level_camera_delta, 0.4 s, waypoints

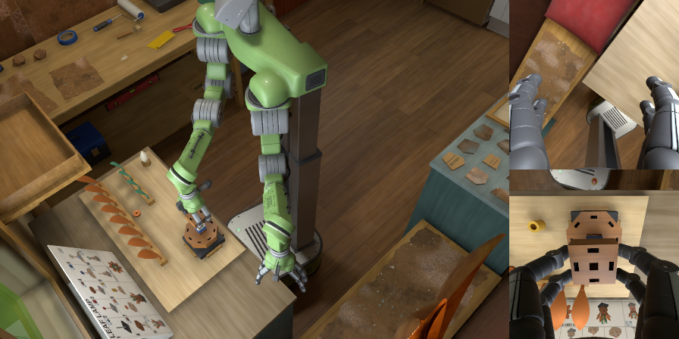R -291 1340 813, 1 100 1, 68 0 -73, 52, tips 18 -35 146, 18 34 146, -18 34 146, -18 -34 146. L 2 1351 570, 1 98 -20, -98 5 21, 126, tips 18 74 147, 18 -74 147, -18 -74 147, -18 74 147. Base. Camera 1540, -5 80 60, 100 6 0

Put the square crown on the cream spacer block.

R500507499500500500485t500517496i500476494m500475493r500525493 L500500500500500500500
